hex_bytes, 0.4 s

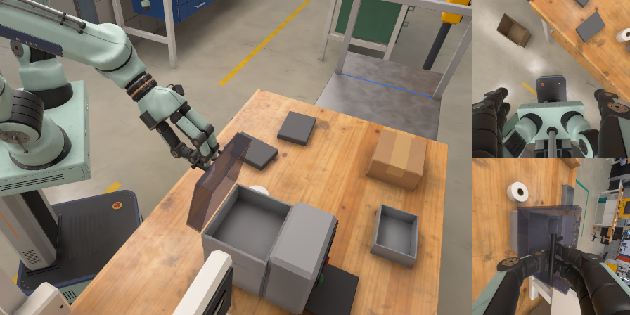R -52 500 522, 65 69 -32, 62 -72 -31, 0, tips 0 -7 176, 15 6 177, -15 6 177. L -266 339 1049, 0 100 0, 31 0 -95, 152, tips 0 92 177, 15 -91 178, -15 -91 178. Camera 805, 2 69 72, 100 -3 0

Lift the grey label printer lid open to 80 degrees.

80779C7BF7AA7F480AFFF8008008008007F47FF8008008008007FE8008008007FF000800800800800800800800800800
